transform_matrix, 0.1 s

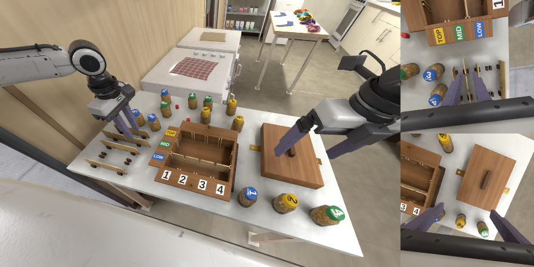R 397 -199 187, 11 2 -99, 21 -98 0, 128. L 396 349 105, 0 -1 -100, -100 0 0, 30. Base. Head 15 51. Camera 143 20 499, 61 16 -78, 26 -97 0
right matrix: 0.973 0.205 0.106 0.397 0.204 -0.979 0.022 -0.199 0.108 0.000 -0.994 0.187; gripper: 0.128
left matrix: -0.003 -1.000 0.001 0.396 -1.000 0.003 -0.006 0.349 0.006 -0.001 -1.000 0.105; gripper: 0.030
base: 0.000 0.000 0.000
head: 0.260 0.892

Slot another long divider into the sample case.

right matrix: 0.973 0.205 0.106 0.398 0.204 -0.979 0.022 -0.199 0.108 0.001 -0.994 0.188
left matrix: -0.003 -1.000 0.004 0.402 -1.000 0.003 0.001 0.398 -0.001 -0.004 -1.000 0.088
head: 0.259 0.891
